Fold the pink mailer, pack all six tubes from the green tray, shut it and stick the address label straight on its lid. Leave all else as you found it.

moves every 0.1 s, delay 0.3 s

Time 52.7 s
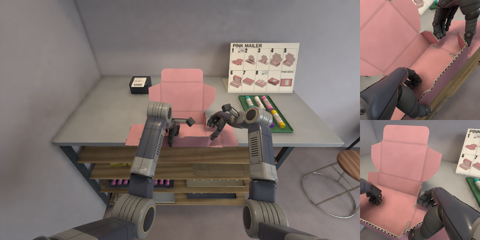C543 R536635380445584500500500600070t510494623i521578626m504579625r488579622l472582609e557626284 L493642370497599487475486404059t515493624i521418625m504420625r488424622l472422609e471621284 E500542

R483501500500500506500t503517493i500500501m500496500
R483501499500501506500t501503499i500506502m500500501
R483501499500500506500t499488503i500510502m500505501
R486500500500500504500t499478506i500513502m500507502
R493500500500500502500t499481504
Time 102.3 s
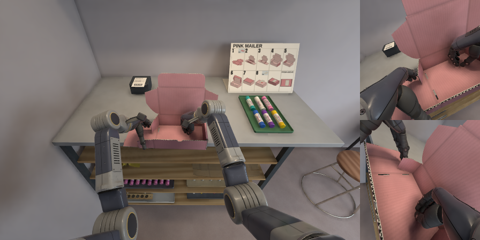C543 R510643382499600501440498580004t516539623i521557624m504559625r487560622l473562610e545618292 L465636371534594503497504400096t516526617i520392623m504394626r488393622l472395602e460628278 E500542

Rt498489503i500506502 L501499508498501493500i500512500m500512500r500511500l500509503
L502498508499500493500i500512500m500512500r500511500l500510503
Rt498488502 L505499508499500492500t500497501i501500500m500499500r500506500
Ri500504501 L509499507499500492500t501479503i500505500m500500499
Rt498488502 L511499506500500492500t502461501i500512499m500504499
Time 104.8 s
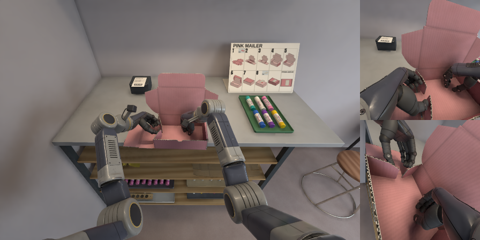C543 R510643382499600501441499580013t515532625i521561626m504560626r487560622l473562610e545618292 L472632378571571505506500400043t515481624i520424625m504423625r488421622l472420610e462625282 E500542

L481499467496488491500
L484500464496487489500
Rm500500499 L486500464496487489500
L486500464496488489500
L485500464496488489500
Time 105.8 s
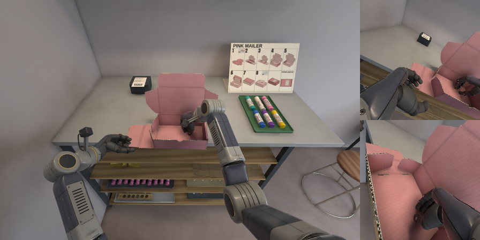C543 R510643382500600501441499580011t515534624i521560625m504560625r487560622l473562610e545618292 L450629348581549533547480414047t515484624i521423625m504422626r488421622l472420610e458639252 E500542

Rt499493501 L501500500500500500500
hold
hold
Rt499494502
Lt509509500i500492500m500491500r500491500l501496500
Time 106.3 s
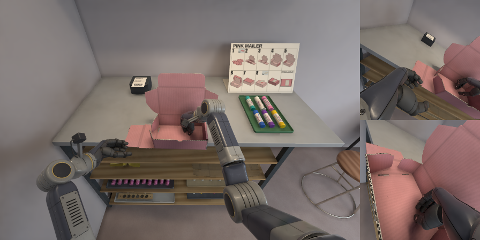C543 R510643383500600501441499580011t515533624i521560625m504560625r487560622l473562610e545618293 L449629345581547535549478416047t515484624i521423625m504422626r488421622l472420610e456639248 E500542

Lt516522500i499489501m500482501r500482500l502489498
Lt516526498i499492501m500481501r500482499l501485496
Lt515528493i499495500m500481499r500486499l500486496
Lt516525488i500495500m500487498r500491500l499490497
Lt515522487m500492499r500493500l499493497
Lt513514490i500496501r500494500l499494497
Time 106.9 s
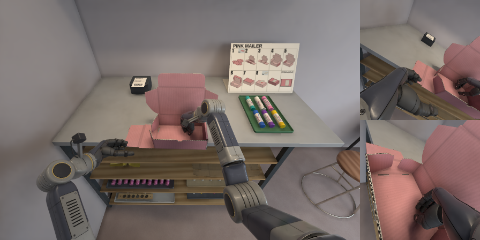C543 R510643383500600501441499580011t515534625i521559625m504560625r487560622l473562610e545618293 L449629345581547535549478416083t531507624i521413626m504404627r488404622l474407607e456639248 E500542

Lt514506492i500496500
Rt499494501 Lt518503490i500496500
Lt518505488i500494499
Lt516502489
Lt515499491i500495499
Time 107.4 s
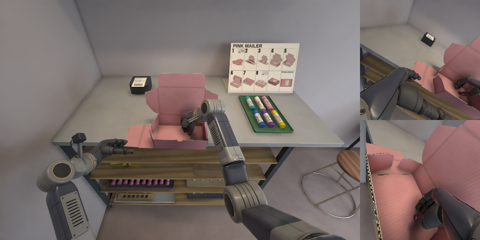C543 R510643383500600501441499580011t515534625i521559625m504560625r487560622l473562610e545618293 L449629345581547535549478416096t554526611i521406627m504393625r488393622l472396603e456639248 E500542

Lt515498490i500496499
L501501500500500499500t513498490i500496499
L502507499502498497500t514498487
Rt499495501 L503514497504496495500t514497487i500498500
L503517496505496493500t511497490i500498500
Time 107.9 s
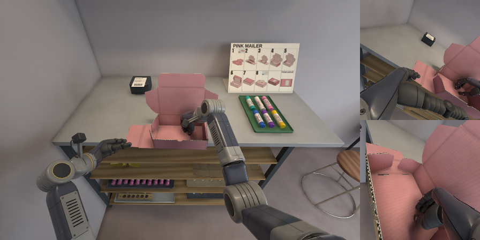C543 R510643383500600501441499580011t515534624i521559625m504560625r487560622l473562610e545618293 L449629345581547535549478416096t581525596i521398625m504393626r488393622l472396602e456639248 E500542

L503516497506496493500t510497489i500498500
L504516497506496493500t511498484
L504517496506496493500t511498482
Rt499495502 L503517496506495494500t510496481
L504516497505495494500t509495481e484494476
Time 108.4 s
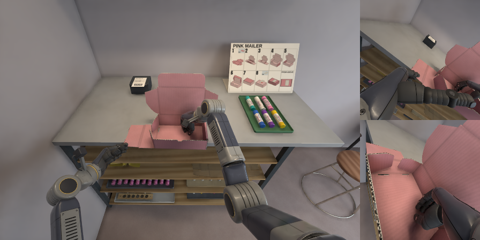C543 R510643383500600501441499580011t515534624i521559625m504560625r487560622l473562610e545618293 L450636344583535544552479417096t600517580i521394624m504393626r488393622l472396602e451640233 E500542

L505516497505496493500t507495483
L504517497506496493500t505495488
L503517497506495493500t505495488
L503516497505495494500t504495489
L503510498t503496487
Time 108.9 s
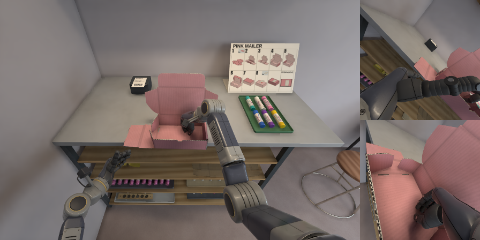C543 R510643383500600501441499580010t515534625i521559625m504560625r487560622l473562610e545618293 L452645343583519553556481419096t616509552i521396625m504393626r488393622l472396602e443637219 E500542

Rt499495501 Lt502499486
L501499500500500499500t501499490
hold
hold
L504499511
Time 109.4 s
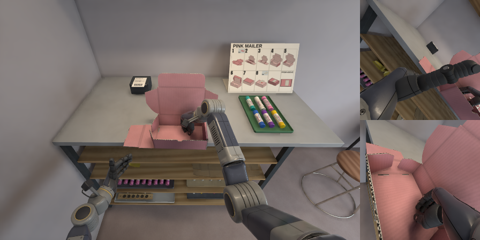C543 R510643383500600501441499580010t515534625i521559625m504560625r487560622l473562610e545617293 L453650342581510558559482421089t622498536i521396625m504393626r488393622l471397603e441636215 E500542

Rt499495500 L508497521500499500500
L508492521
L506486515
L504480508
L504476503500501500500
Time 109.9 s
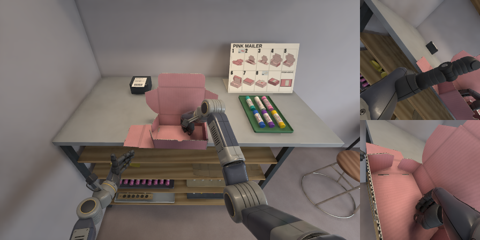C543 R510643383500600501441499580011t515534624i521559625m504560625r487560622l473562610e545617293 L455649348580509559559482422089t622499532i521396625m504393626r488393622l471397603e443637220 E500542

L506474502500503500500i501496499
L507475503500504500500i503495499
Rt499496502 L510477504501504500500i504495499
L513477506501505501500i506499500
Ri500501501 L518482509500506501500i508505503
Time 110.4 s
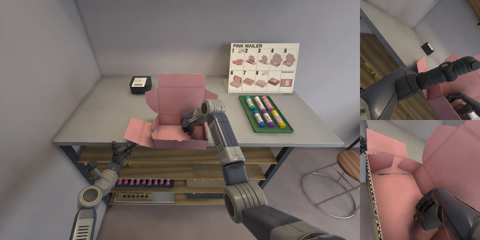C543 R510643383500600501441499580011t515534624i521559625m504560625r487560622l473562610e545618293 L458638351582510557557481420091t622499532i519393624m504393626r488393622l471397603e446639225 E500542

Rt499497501 L523487512499507500500i509511505
Rt500497501 L528492514499508500500i507511504m501502500
L531495516499509500500i502508503m503508501
Rt504499501 L527499519i495508503m504512502
Rt509502501 L522501521i491507502m504515502r499503501
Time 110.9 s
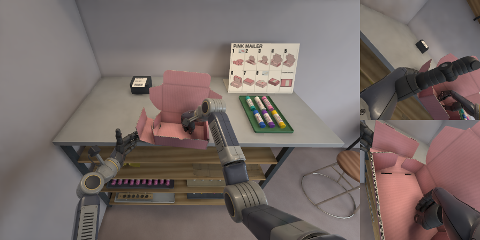C543 R511642383500600502441498581011t512533625i520557625m504560625r487560622l473562610e546617293 L464629356586511551552479417095t622499532i526391623m502388624r488393622l471397603e451640233 E500542

Rt512506500 L517502528i494499500m503515503r499505501
Rt514507500 L513503534500501500500i498495499m499511503r498508502e520494536
Rt516508499 L511504537500500499500i500493498m496500502r498510503
Rt516508498i500500499 L509504537500500499500m492489500r498510504
Rt516509498 L506503535499499500500m496487498
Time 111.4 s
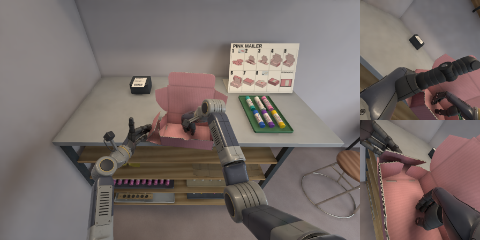C543 R511643383501600501441500580016t507528625i521560626m504560625r487560622l473562610e546618293 L472628369588512547548479415082t622499532i520399626m508404626r488391621l471397603e457639247 E500542

Rt514508498 L505502532499498500500m500492498r498503502
L508502525500498499500m503498498r498495499
Ri500500501 L513502517500498499500r499488496
L517503508499497500500r501488495
Rt501501500m500500501 L518502500499497500500r502490495
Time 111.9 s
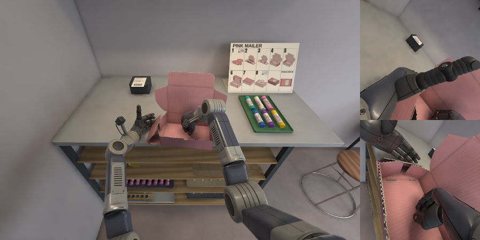C543 R511643383500600501441500580009t519536624i521559625m504560625r487560622l473562610e545617293 L474628388586511550551479416090t622499532i521394624m502393626r487400624l471397603e464634265 E500542

Rt499499501i501504502 L514502492499497500500r502495496l499499500
Rt497498501 L511502489500497500500r502503499l497503502
Rt496498501i501506502 L508503491r500511503l495508505
Rt494497501 Lr499510505
Rt493496501i501507501 Lr498508505
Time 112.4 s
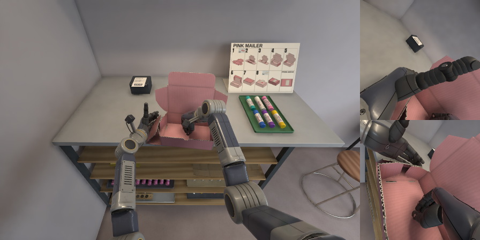C543 R511643383500600502441498581005t524538623i521556625m504559625r487560622l473562610e546618292 L480628389582512556557480420090t622499532i521394624m504394625r489384617l471392600e467633265 E500542

Rt492495501m500501500 Lr499501502
Rt492495501i501507502 Lr499499500l497505503
Rt492494501i501506502m501502501 L503503499r500498499l497506503
Rt492493501 L499501499
Rt493493501m500500501 L493499499
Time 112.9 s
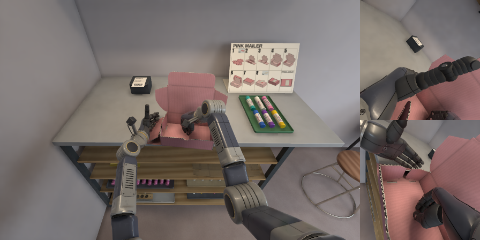C543 R510643382499600501441499580006t519538624i521559625m504559625r487560622l473562610e545618292 L481628388582512557558481421090t622499532i521394624m504394625r488395623l469396603e467634262 E500542

Rt494493501 L489497499
Ri500506501m499500500 L487496500
Rt497493502 L485493500499500499500l497502501
L483489499
Rt498493502 L480484499
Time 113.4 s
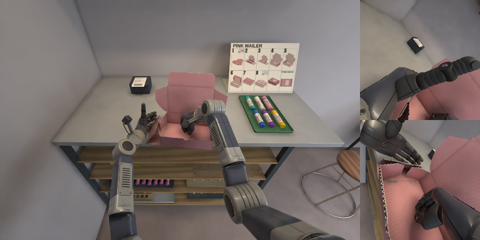C543 R510643382499600501441498580009t513535624i522559625m504559626r487560622l473562610e545618292 L477627388582511556557480420090t622499532i521394624m504394625r487394622l468401605e466634263 E500542

Rt499493502i499503501 L478481499499501501500
Rt499492502i499502501 L480479500497504505500
Ri499501501 L485478500495507509500
Rt500492502 L490481500493508512500
Ri500501500 L494484500492509513500
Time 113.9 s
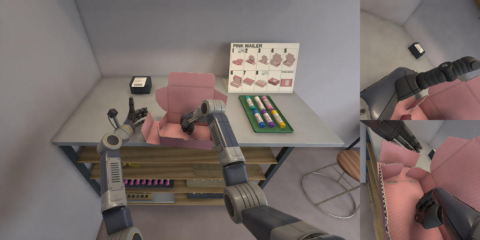C543 R510643382499600501440499580011t513536624i521562626m504560625r487560622l473562610e545618292 L466619387583513555556479420090t622499532i521394624m504394625r488393622l466403606e465633267 E500542

Rt501492501i500501500 L496484500492509513500
Ri501500500 L497484500493509513500
Rt501491501 L497485500493509513500
Rt501492501i500499500 L496485500492509512500
Ri500499500 L496484500492509512500
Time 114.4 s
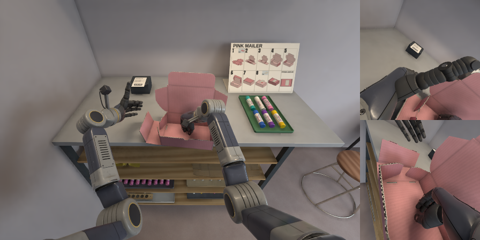C543 R510643382499600501440499580011t513535624i521562626m504560625r487560622l473562610e545618292 L461610387584539538548479415090t622499532i521394624m504394625r488393622l466403606e462625282 E500542

Rt501493502 L497485500493508512500
Ri500499500 L498491500496505508500
Rt502494502
Ri500498500
hold
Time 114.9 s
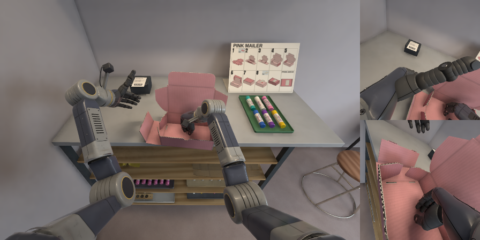C543 R510643382499600502441498580012t514533624i521561626m504560625r487560622l473562610e545618292 L459603386577561518539476411090t622499532i521394624m504394625r488393622l466403606e456614295 E500542

Ri499497499
Rt502494501 L501499499
R502507496 L502504501501499497500
R501502496i501500500 L502514505504497491500
R501496497t502493502i501501500 L502520507506495487500
R502491497 L502521506507494486500
R508489497499501501500t500501500i500501500 L501521505507493486500
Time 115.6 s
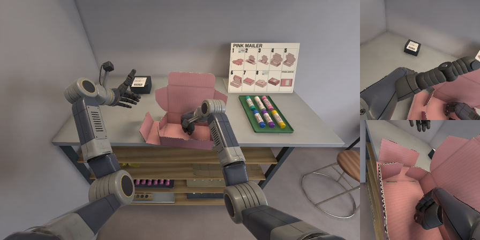C543 R510643382500600501441499580009t515535624i520558625m504560625r487560622l473562610e545618292 L459604386578560518539476411090t622499532i521394624m504394625r488393622l466403606e456613296 E500542

R516493496498501502500t499505499 L502521505507493486500
R522498495498501503500 L502521506507494486500
R523501495498501504500t499504499 L503522507507494486500
R518501496498501503500 L504522507507493486500
R509500498 L506522505506494486500
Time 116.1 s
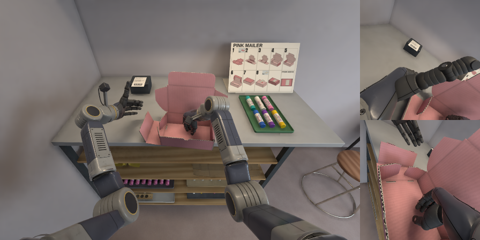C543 R514639381499600499441500581015t516530625i521559625m504560625r487560622l473562610e547617292 L460614391588535533542477412090t622499532i521394624m504394625r488393622l466403606e459622286 E500542

L510519502505495489500
L516513499e510503491
L518507496
L518505494500500500500
L513504492
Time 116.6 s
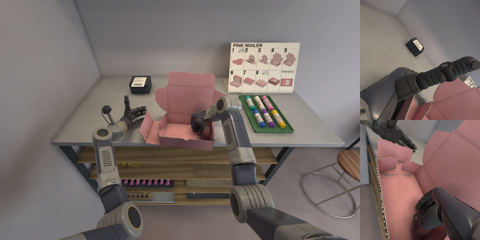C543 R521640379495600496442500582011t515534624i521559625m504560625r487560622l473562610e549618291 L463625395589508545546476414090t622499532i521394624m504394625r488393622l466403606e463627278 E500542

L506501490
L501500490500499500500i501500500
L500499492i501501500
L500499492500498500500
L499499492500497500500i500499500
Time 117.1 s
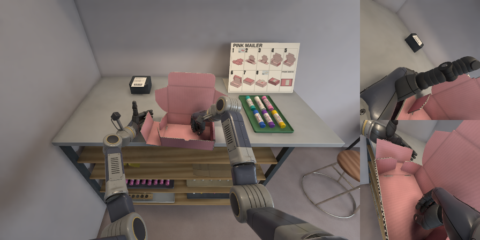C543 R521640379495600496442500582011t515534624i521559625m504560625r487560622l473562610e549618291 L470629392589507546546476415090t622499532i521394624m504394625r488393622l466403606e466630273 E500542

L499499492500497500500i500496498
L499499492500497500500i500496499
L499500494500497500500
L500500495i500501500
L499499499i500501500
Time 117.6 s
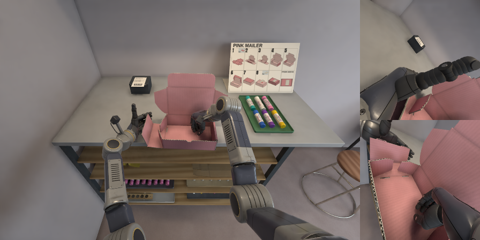C543 R521640380495600496442500582011t515534624i521559625m504560625r487560622l473562610e549618291 L470628388586507550550476417089t622499532i521396625m504394625r488393622l466403606e466632267 E500542

L498498504
R500502498500498500500 L492494504i500501501
R500506497500494500500 L483490500
R500509496500494500500 L480485497499500502500i500500501
R499508497500496500500 L483482495497502505500i500499500
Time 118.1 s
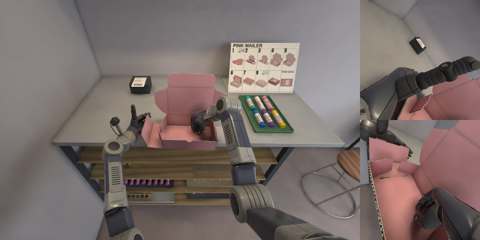C543 R521640380495600496442500582011t515534624i521559625m504560625r487560622l473562610e549618291 L469628387585507552552476418090t622499532i521395624m504394625r488393622l466403606e466633266 E500542

R500507498 L489480494495505509500
R500509498 L495480495494506512500
R500510498m501501501 L499481496493506514500
L501482497492507514500
L501483497492507514500
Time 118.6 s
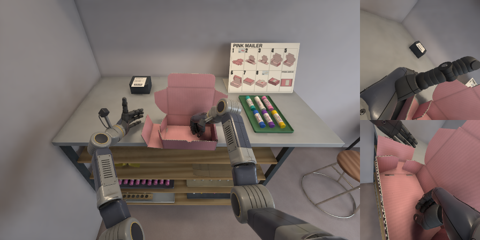C543 R521643379495600496436500577011t515534624i521559625m504559625r487560622l473562610e550619291 L461621386586516549551477417090t622499532i521395624m504394625r488393622l466403606e464630272 E500542

R500511498 L501482497492506514500
Rt498501500 L501481497493506514500
L501482497493507513500
L502483497492507513500
L501482497492506514500
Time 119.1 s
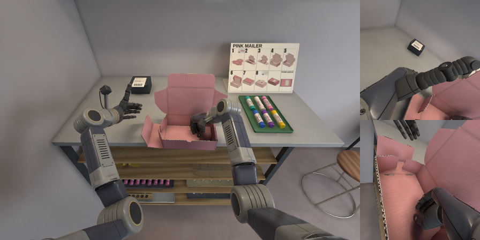C543 R521643380495600497436500577011t516533624i521559625m504559625r487560622l473562610e550619292 L461612384583545534547477415090t622499532i521394624m504394625r488393622l466403606e462624284 E500542

Rm499502502 L501486498494505511500
Rt497501500 L500493499
Rt497502500m499503502
hold
L501500500
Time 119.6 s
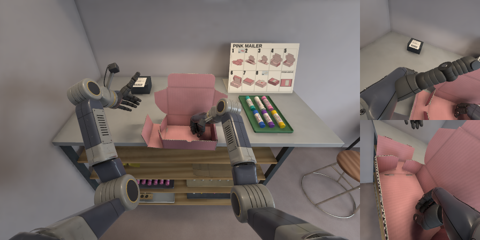C543 R521643380495600496436500577011t516533624i521559625m504559625r487560622l473562610e550619292 L460603382572567517543476413090t622499532i521394624m504394625r488393622l466403606e459614295 E500542

L503501500500502504500t490510533i500509501m500505500r500505500l507499500
Rm500504502 L506503499501506509500t469516561
L507504498501509513500t440515575m500505500r500505500
Rm501504502 L508504498501510514500t414502561i500501500m500505500r500505500
L508503498502510514500t421493535
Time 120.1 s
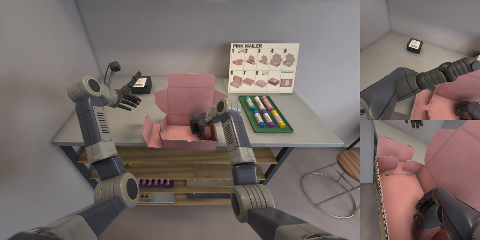C543 R521643380495600496436500577011t515534625i521559625m504559625r487560622l473562610e550619292 L461603382570569516542477412091t621501538i521396625m504395625r488395622l467402606e459613296 E500542

L508504498501510514500
Rt497502499 L508505498501510514500
Rm500505502 L508505498501510513500t495495500l500497499
Rt496502499 L509505497501510513500t499497501i500502500m500501500
L509504497502509514500t500490502i500506501m500503500
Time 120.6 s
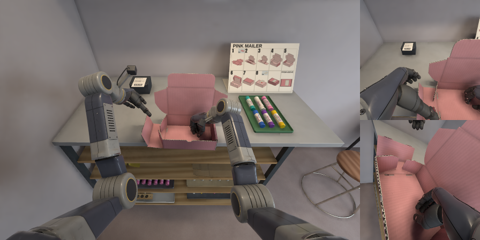C543 R521643380495600496436500577010t516534625i521559625m504559625r487560622l473562610e550619292 L464606380552585506530489405093t520510624i521403625m504402625r488402622l472405607e458613296 E500542

L509505497502509514500t500499500i500501500m500501500
L509505497501510514500t500492501i500503501m500502500
L508505497501510514500t500503498i500496499m500499500
Rm499505503 L509505498501510514500t500502499
Rt495502500 L509509498501508513500
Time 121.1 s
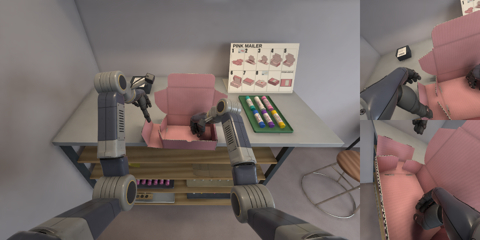C543 R521643380495600496436500577011t516534624i521559625m504559625r487560622l473562610e550619292 L468609378528596501514497401081t515501626i521407626m504404625r488402622l472402606e458613296 E500542

L510513500501506512500i500499500m500499500
L510517501501504511500
Rt496502499 L510519502500501510500
L509519503500500509500
L509519504500500508500
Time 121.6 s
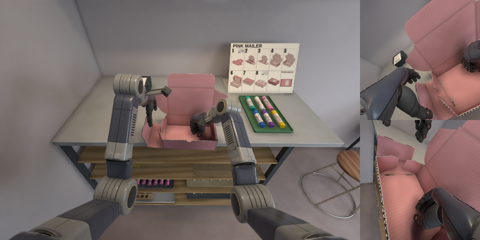C543 R521643380495600496436500577010t515534625i521559625m504559625r487560622l473562610e550619292 L472614377502600500498500400085t515503625i521403625m504403625r488402622l472402606e458614295 E500542

Rm500506503 L507515503500500506500
L503507501
Rm501506503
hold
hold
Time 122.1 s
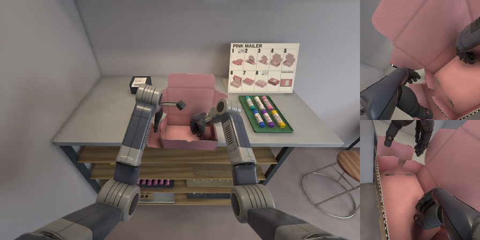C543 R520643380495600497436500577010t515534624i521559625m504559625r487560622l473562610e550619292 L476623379486599500496500400085t515503624i521403625m504403625r488402622l472402606e460617293 E500542

Rm500507503 L500508500
L500516500
L500519500
Rm500507504 L500518500
L502515500500500497500
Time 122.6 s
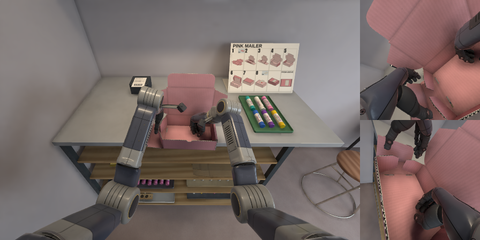C543 R521643380495600497436499577010t515535624i521559625m504559625r487560622l473562610e550619292 L476626379486599500496500400085t515503624i521403625m504403625r488402622l472402606e460617292 E500542

Rt497500500 L505512500500500493500
L509508500500500488500
Rt498500500m499508504 L513503499500500485500
L514501499499500484500
L515500499499500484500
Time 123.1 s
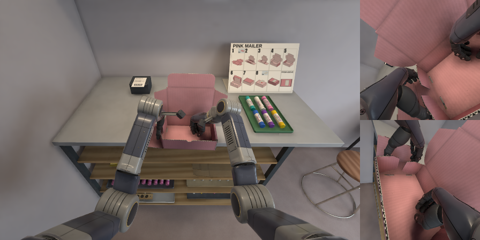C543 R521643380495600497436499577009t514535624i521559625m504559625r487560622l473562610e550619292 L478634379493600500496500400085t515504624i521403625m504403625r488402622l472402606e459621288 E500542

L515500500499500484500
Rt499499500m500509504 L515500500500500485500
L514501499500500486500i501499500
Rt500499500 L513501499499500486500t503501500
Rt500499501 L512501500499500487500
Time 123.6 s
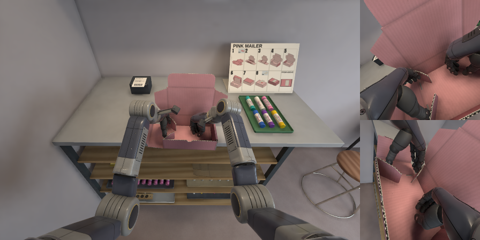C543 R521643380495600497436499577009t513535624i521559625m504559625r487560622l473562610e550619292 L487635378524597499496500400085t513503624i521404625m504403625r488402622l472402606e460623286 E500542

Rm500510504 L512502500499500488500t503502500i500499500
Rt500499501m500510505 L507501499500500492500
Rt501498501
hold
Rm499510504
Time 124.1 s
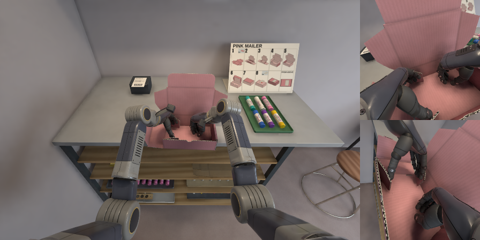C543 R521643380495600497436499577009t514535624i521559625m504559625r487560622l473562610e550619292 L494635378546589498496500400085t516503625i521403625m504403625r488402622l472402606e461624284 E500542

L499500501500500501500t500501499
Rt501497500m499511504 L490497501500500504500m500499500
L481492501500500507500
Rt502497501 L477485500500500506500
Rt502497501 L477479498500500504500t499501500
L480471496500500501500
Rm499512505 L482466493499499498500
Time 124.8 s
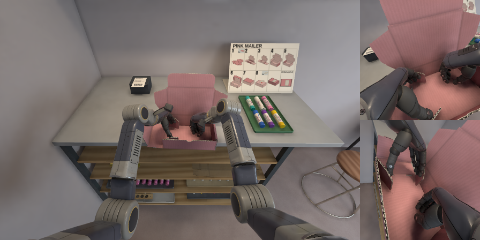C543 R520643380495600497436499577009t514535624i521559625m504559625r487560622l473562610e550619292 L490633378542591499496500400086t516504624i521403626m504403625r488402622l472402606e460624284 E500542

Rt503496501 L482470486499496494500
L483478479499492491500t500499500e501505495
L487488474498490489500
L491497471497488489500
L493501470497487489500
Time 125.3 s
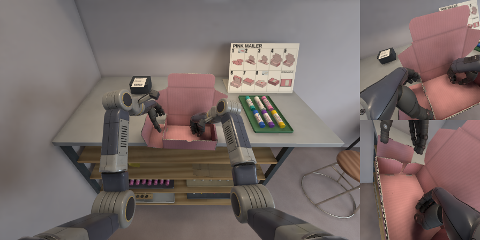C543 R520643380495600497436499577009t514535624i521559625m504559625r487560622l473562610e550619292 L479618374543590500499500400087t515505624i521403625m504402625r488402622l472402606e457621288 E500542

Rt504496502m499513505 L493502470497487488500
Rt504495502 L492502470497488488500
L492502470497488489500
L493501470497487489500
Rt504495501 L493502470497487488500
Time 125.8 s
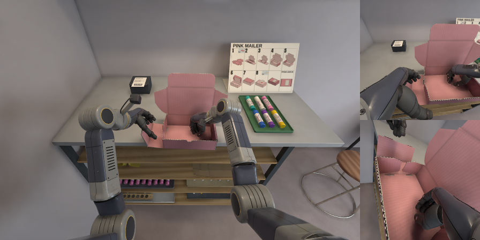C543 R521643380495600497436499577009t514535624i521559625m504559625r487560622l473562610e550619292 L474614359561579509522494403086t515504624i521403625m504402625r488402622l472402606e458630276 E500542

R500511497 L493504473498488488500
Rt504494501 L495508476500489488500
L498515484503490487500
L501521493506492486500
Rm500512505 L503525498508493487500
